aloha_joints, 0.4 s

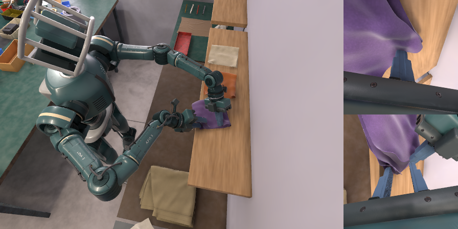R joints 101 37 -100 108 45 -50 -22, 589 -56 1184, 78 34 -53, 48 22 85, 33. L joints 94 5 -83 41 100 -64 -93, 676 -33 1170, 32 -50 -80, 69 -45 56, 0. Torso joints 498. Base. Camera 526 -489 1929, -9 52 -85, 99 17 0
[1.638, 0.080, -1.443, 0.722, 1.753, -1.115, -1.623, 0.00, 1.770, 0.646, -1.746, 1.881, 0.792, -0.875, -0.380, 0.30, 0.498, 0.000, 0.000, 0.000]

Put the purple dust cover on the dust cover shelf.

[1.636, 0.077, -1.444, 0.715, 1.753, -1.115, -1.627, 0.00, 1.772, 0.667, -1.741, 1.927, 0.781, -0.898, -0.363, 0.30, 0.498, 0.000, 0.000, 0.000]
